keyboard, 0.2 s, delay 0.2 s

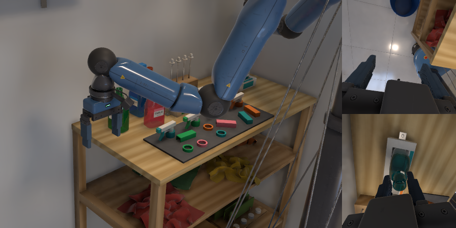R 391 665 1997, 0 100 0, 92 0 -39, 34. L -149 644 1114, 0 100 0, 69 0 72, 94. Base. Camera 828, 3 45 89, 100 -7 0

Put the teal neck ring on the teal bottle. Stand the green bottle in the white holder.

R> a5 r23 s18 q1 L> a1 f3 w41 e3 j1 x40
